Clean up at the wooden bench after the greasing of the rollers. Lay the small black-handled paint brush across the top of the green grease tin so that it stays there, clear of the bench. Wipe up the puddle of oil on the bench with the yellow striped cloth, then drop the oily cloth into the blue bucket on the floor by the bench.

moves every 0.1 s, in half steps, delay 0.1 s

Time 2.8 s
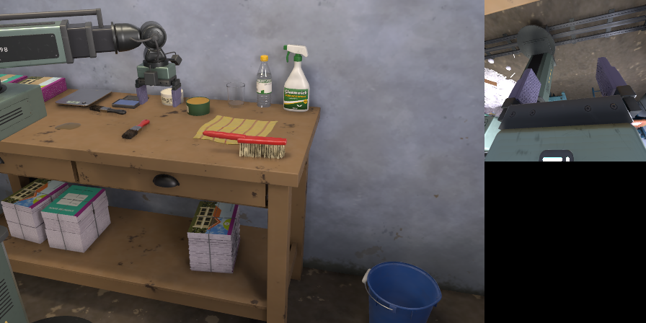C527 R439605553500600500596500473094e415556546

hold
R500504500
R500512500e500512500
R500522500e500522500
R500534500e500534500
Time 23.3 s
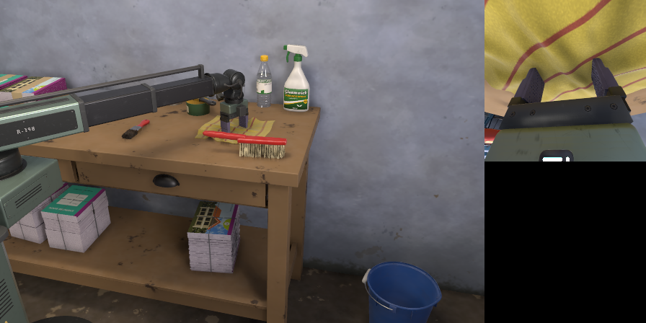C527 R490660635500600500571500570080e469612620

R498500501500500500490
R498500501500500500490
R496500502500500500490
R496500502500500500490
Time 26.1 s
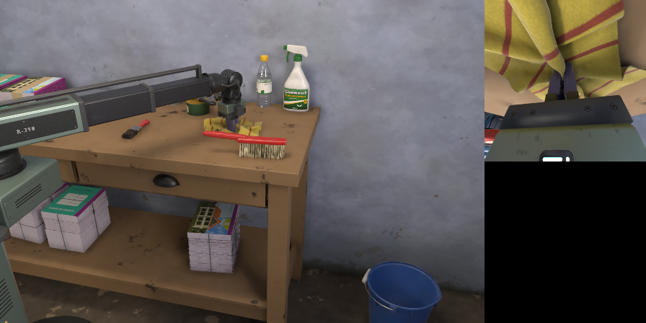C527 R488660635500600500571500570002e468612620

hold
hold
hold
hold
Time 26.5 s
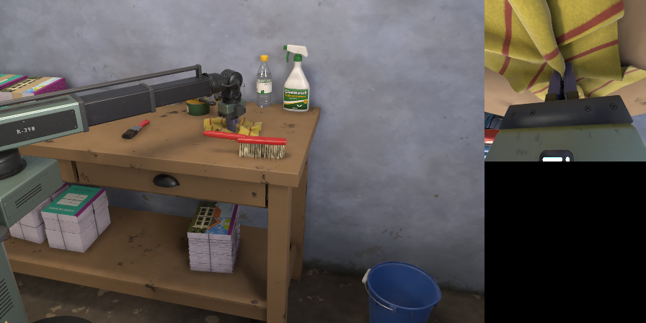C527 R488660635500600500571500570002e468612620

R500492500e501492502
R500480500e501480502
R500466500e501466502
R500456500e501460502
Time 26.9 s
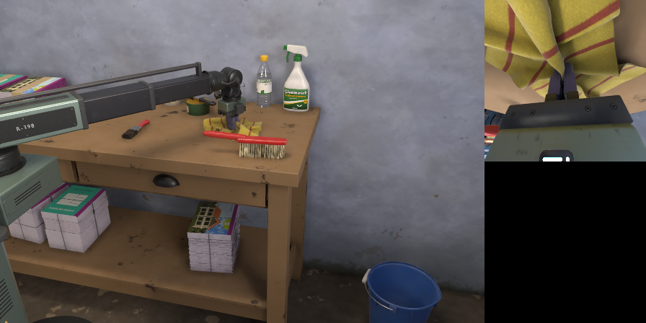C527 R488655635500600500571500570002e468607620

R500448500e501456502
R500442500e501456502
R500442500e501458502
R500444500e501458502
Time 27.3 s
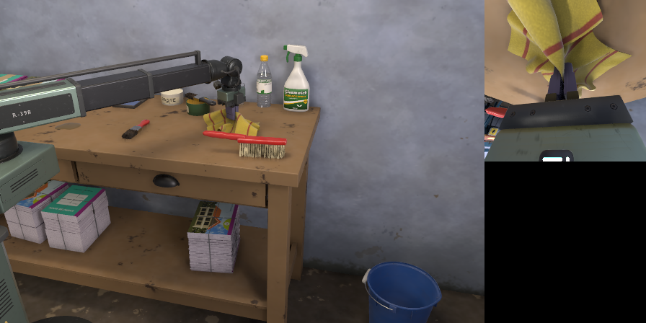C527 R488646635500600500571500570002e468597620

R500442500e501458502
R500444500e501456502
R500446500e501458502
R500444500e501458502
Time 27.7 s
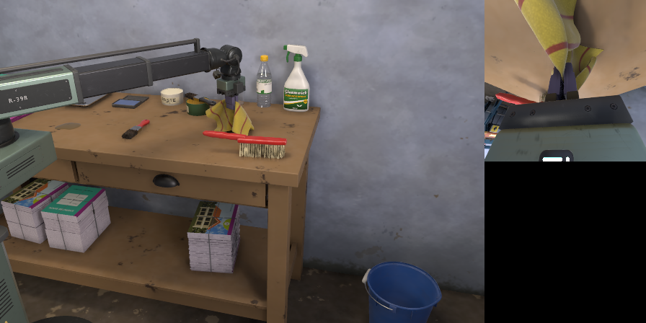C527 R488635635500600500571500570002e468587620

R500442500e501456502
R500444500e501456502
R500442500e501458502
R500444500e501458502
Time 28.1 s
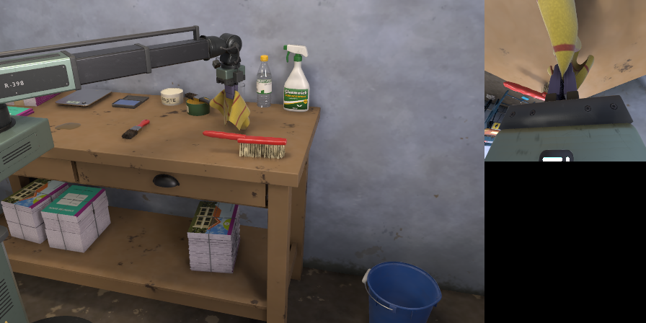C527 R488625635500600500571500570002e468577620

R500444500e501458502
R500450500e501458502
R500460500e501460502
R500476500e501476502
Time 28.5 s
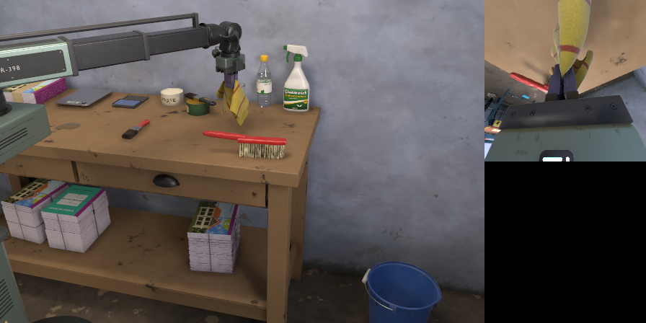C527 R488616635500600500571500570002e468568620

hold
hold
hold
hold
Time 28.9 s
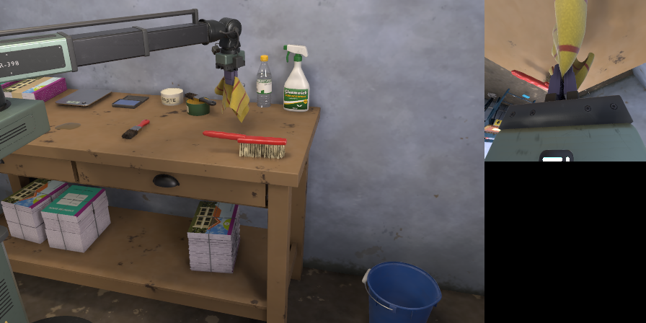C527 R488616635500600500571500570002e468567620

hold
hold
R473500503
R442500507
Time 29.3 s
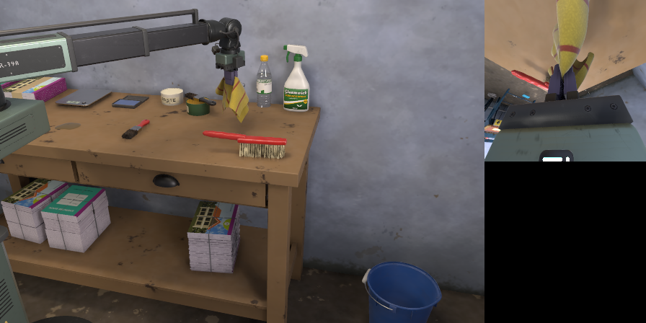C527 R486616635500600500571500570002e465567621

R410498508
R387500512
R377500512
R376500514
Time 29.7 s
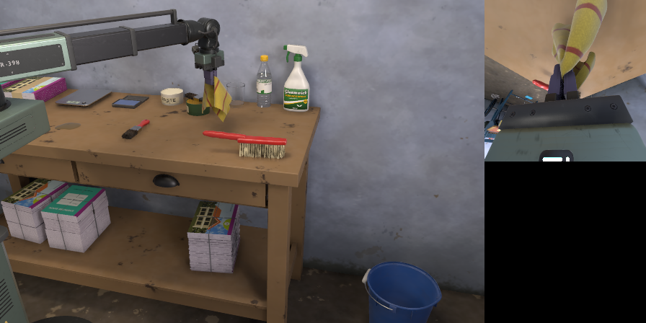C527 R459616638501600500571500570002e444567621

R377500514
R377500512
R375500513
R376500514
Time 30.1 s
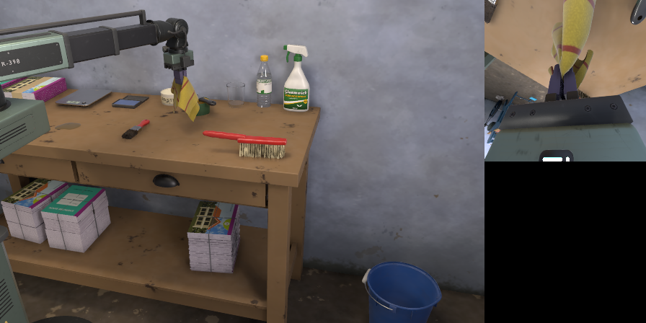C527 R435616640501600500571500570002e418567622

R376500514
R375500513
R377500512
R377500514
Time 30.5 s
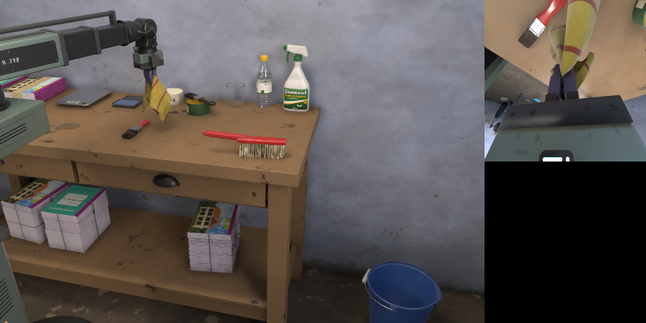C527 R404616643501600500571500570002e394567622

R376500514
R376500514
R376500514
R376500514
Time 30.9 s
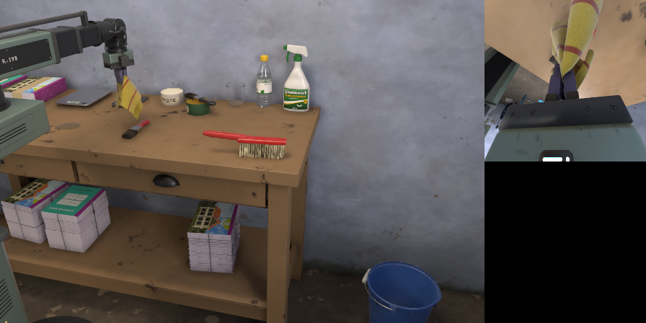C527 R380616646501600500571499570002e370567623

R376500514
R377500514
R377500514
R376500514
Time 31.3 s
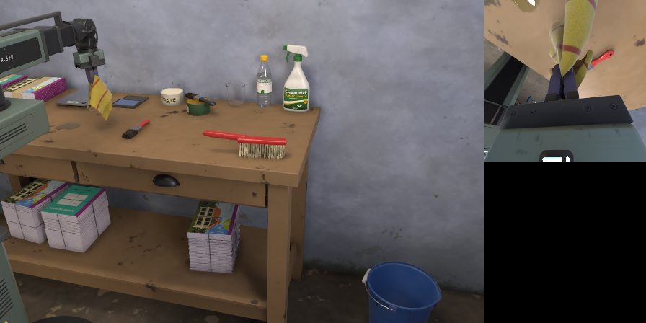C527 R349616649501600500571499570002e347567624

R378500515
R388500513
R417500510
R449500507
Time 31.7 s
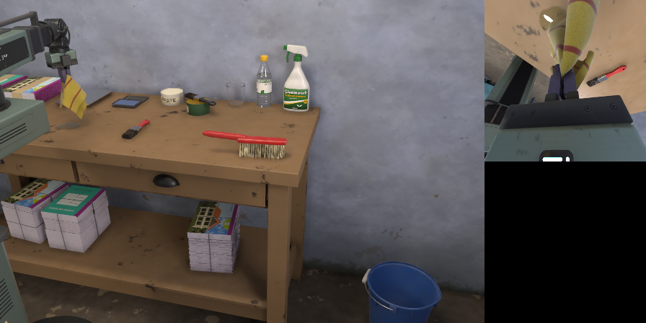C527 R329616651501600500571499570002e329567626

R476500504
R493500503
hold
hold
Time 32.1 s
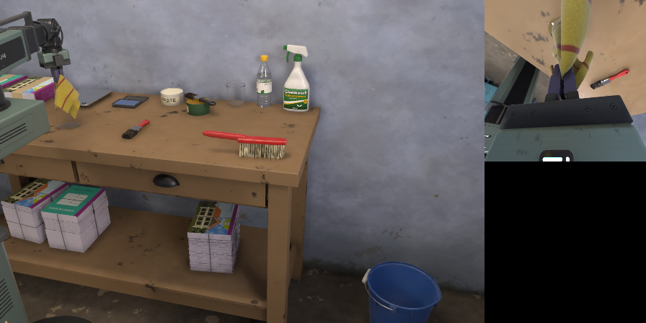C527 R326616652500600500571500570002e326567627

hold
hold
R500504500
R500514500e500516500
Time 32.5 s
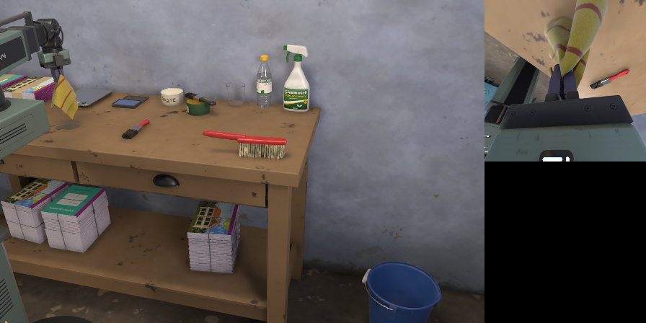C527 R326616652500600500571500570002e326567627

R500528500e500528500
R500540500e500538500
R500550500e500544500
R500558500e500544500
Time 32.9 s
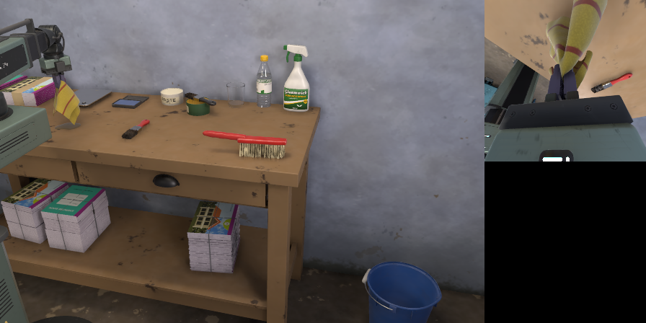C527 R326625652500600500571500570002e326575627

R500556500e500544500
R500558500e500542500
R500556500e500542500
R500556500e500542500
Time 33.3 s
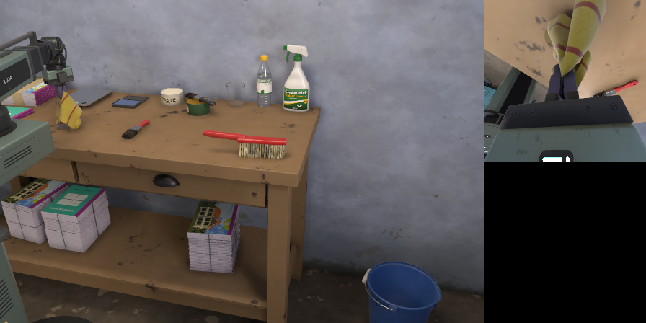C527 R326635652500600500571500570002e326585627

R500556500e500542500
R500556500e500542500
R500556500e500542500
R500556500e500544500
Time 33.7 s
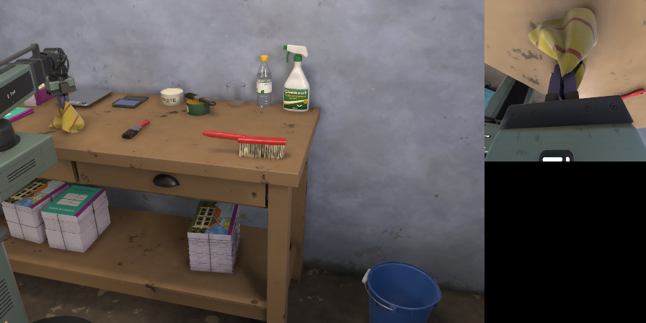C527 R326644652500600500571500570002e326595627

R500556500e500542500
R500556500e500542500
R500554500e500542500
R500550500e500542500
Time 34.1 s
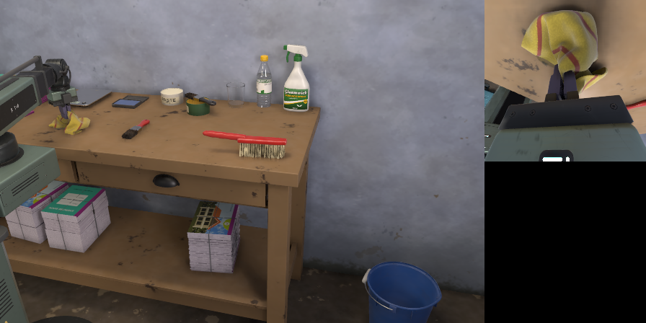C527 R326654652500600500571500570002e326605627

R500540500e500540500
R500524500e500524500
hold
hold
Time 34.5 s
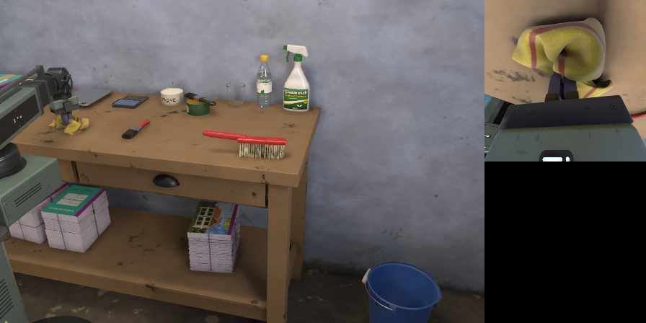C527 R326659652500600500571500570002e326611627

hold
hold
hold
R484500494
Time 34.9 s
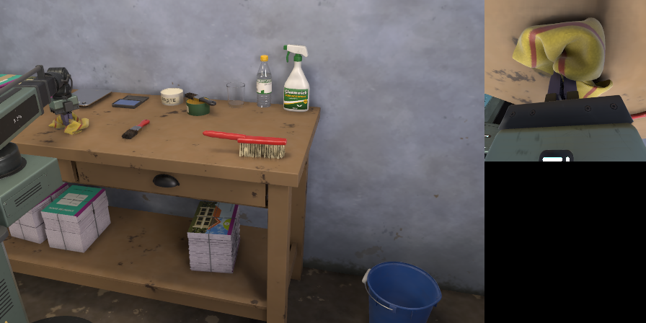C527 R326659652500600500571500570002e326611627

R476500484
R512500473
R556500474
R566500511
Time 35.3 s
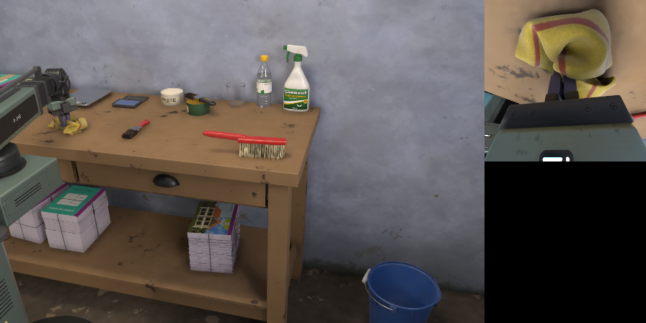C527 R330659647500600500571500570002e329611622

R548500556
R503502577
R455500574
R422500542
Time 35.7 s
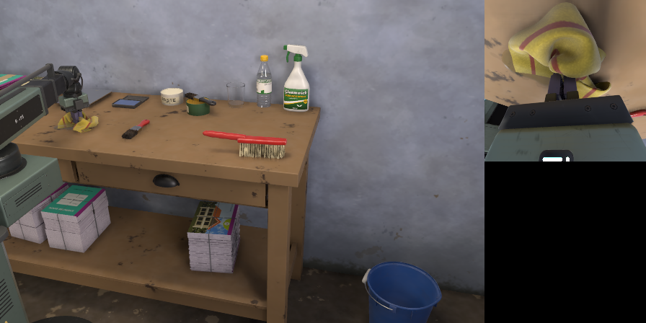C527 R331659661500600500571500570002e330611636

R408500505
R418500461
R443500433
R485500415
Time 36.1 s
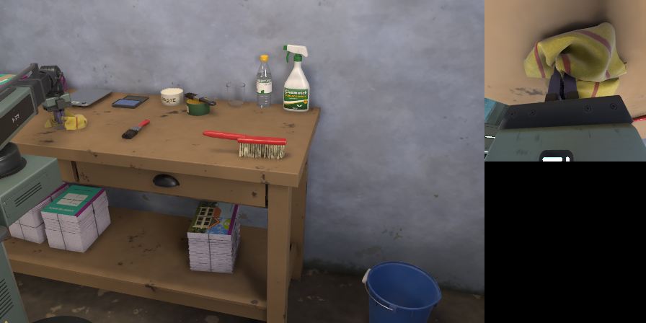C527 R314659655501600500571500570002e316611630

R526500413
R561500430
R583500455
R593500493
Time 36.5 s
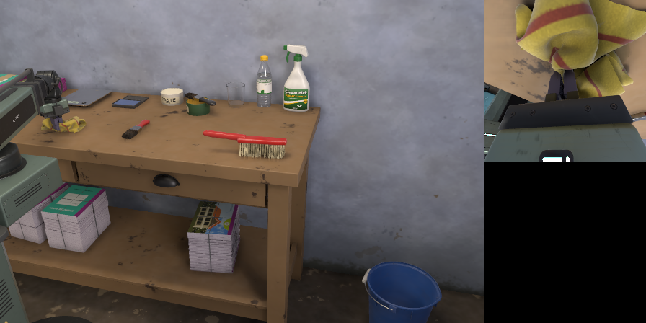C527 R325659640500600500571500570002e325611615

R591500524
R571500559
R542500582
R501500593
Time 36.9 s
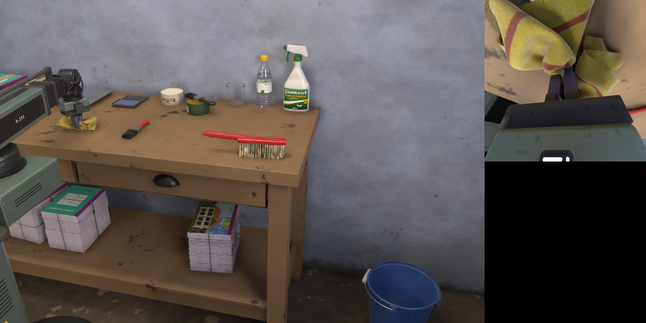C527 R340659651500600500571500570002e338611626

R463500586
R432500564
R414500537
R406500504
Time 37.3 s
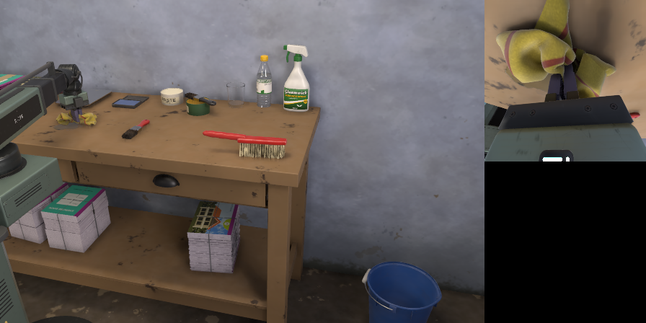C527 R324659665501600500571500570002e327611640

R410500473
R433500440
R461500419
R502500410
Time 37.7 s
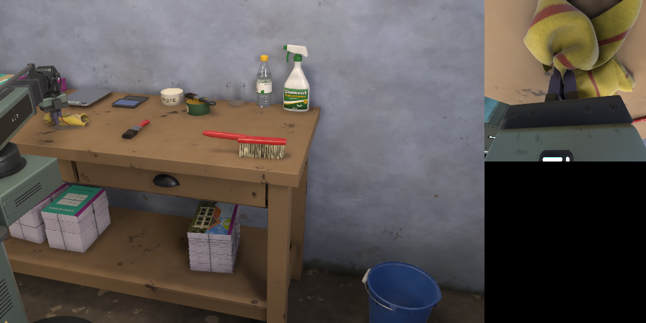C527 R312659653501600500571499570002e314611629

R540500415
R569500438
R586500463
R594500496
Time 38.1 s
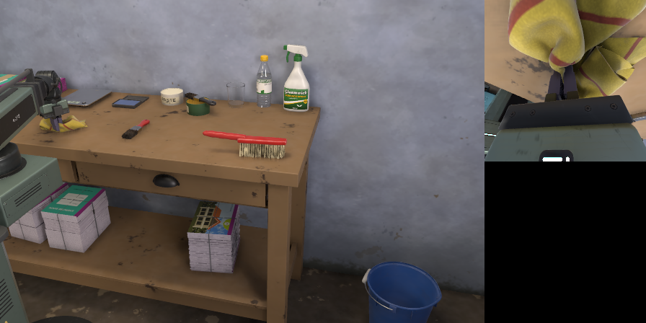C527 R325659639500600500571500570002e326611614

R591500528
R566500563
R536500584
R496500591
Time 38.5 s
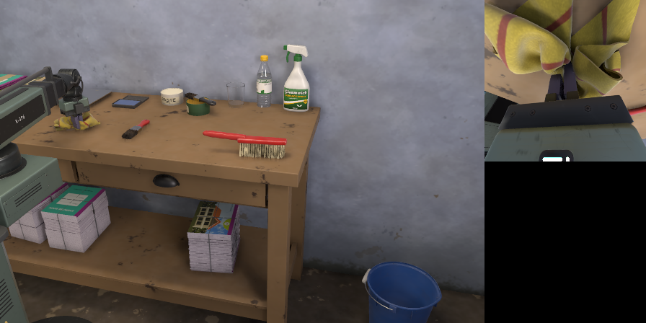C527 R339659653500600500571500570002e337611626

R457500582
R427500558
R411500530
R407500492
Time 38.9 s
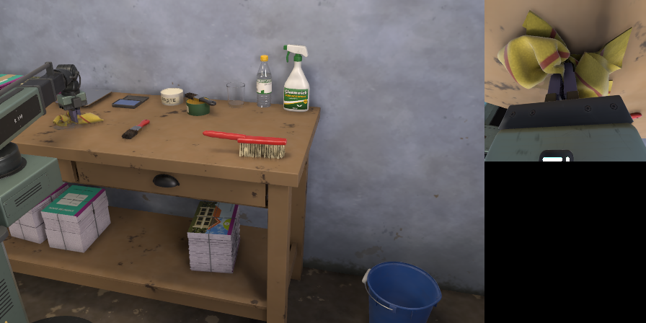C527 R325659664500600500571500570002e325611639

R417500459
R448500429
R486500412
R529500416
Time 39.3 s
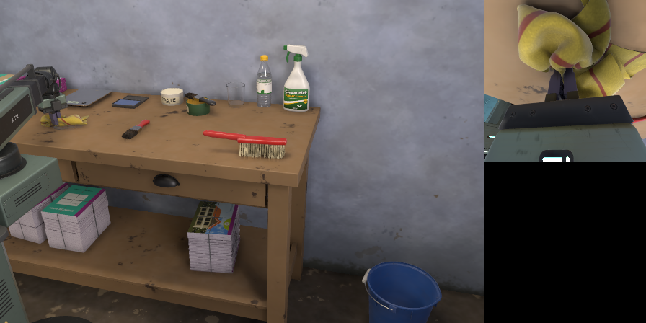C527 R314659650501600500571499570002e316611625

R562500432
R584500462
R593500493
R584500533
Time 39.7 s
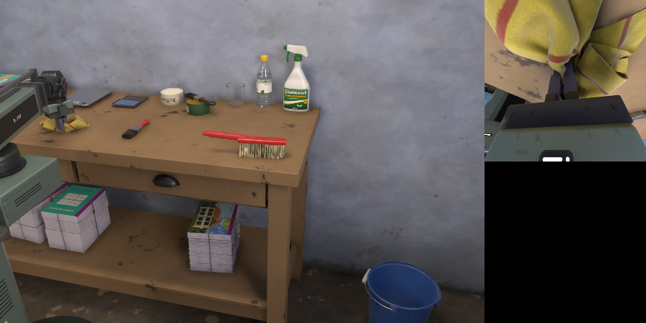C527 R330659641500600500571500570002e330611616

R563500566
R524500586
R483500588
R457500567
